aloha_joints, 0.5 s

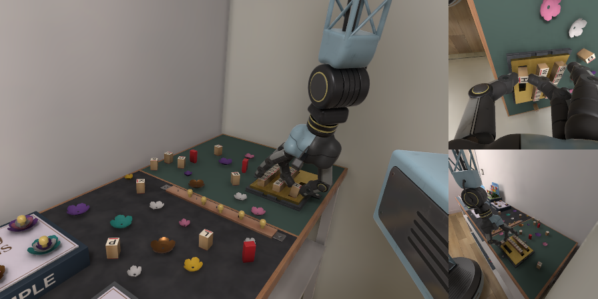R joints -33 40 -7 132 6 -11 -35, 564 230 52, 33 7 -94, 49 84 24, 14, tips 0 -20 175, 30 94 176, 0 17 177, -30 95 176. Torso joints 587. Base. Camera -102 374 394, 93 6 -37, 9 -99 6
[-0.578, 0.699, -0.119, 2.302, 0.098, -0.190, -0.616, 0.09, 0.000, -0.020, 0.175, 0.030, 0.094, 0.176, 0.000, 0.017, 0.177, -0.030, 0.095, 0.176, 0.587, 0.000, 0.000, 0.000]

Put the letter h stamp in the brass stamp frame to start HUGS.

[-0.780, 0.739, -0.291, 2.216, 0.163, 0.015, -0.616, 0.00, 0.000, -0.003, 0.167, 0.030, 0.094, 0.176, 0.000, -0.009, 0.165, -0.030, 0.095, 0.176, 0.587, 0.000, 0.000, 0.000]
